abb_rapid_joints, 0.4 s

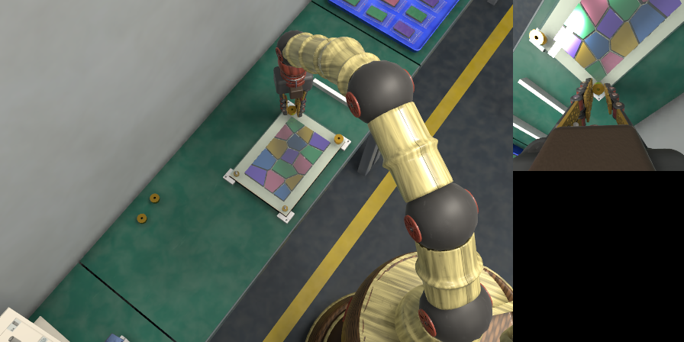R joints 42 36 29 72 0 43 -165, 528 -442 64, -1 1 -100, 84 54 0, 24. Torso joints 252. Base. Camera 261 308 1520, 18 -34 -92, -92 -40 -3
MoveAbsJ [41.7,36.3,28.6,72.5,0.3,43.0,-164.9], vmax, fine, tool0;
g_MoveTo 23.6;
Set_torso [252.4];
Set_base [0.0,0.0,0.0];

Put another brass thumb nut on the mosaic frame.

MoveAbsJ [41.8,36.3,28.6,72.4,0.1,42.8,-166.0], vmax, fine, tool0;
g_MoveTo 20.1;
Set_base [-0.1,0.0,0.0];
